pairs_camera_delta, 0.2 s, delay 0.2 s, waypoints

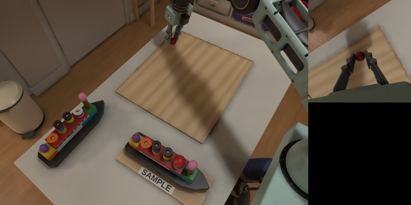R 85 -300 1028, -9 40 91, 80 -52 30, 35. Base. Camera 767, -2 -55 -83

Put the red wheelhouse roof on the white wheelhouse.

position x=-58 y=+39 z=-58 rotation rx=-1.0 ry=-8.6 rz=-13.1 grip=-13 | base forward=+0 left=+0 turn_left=+0.0
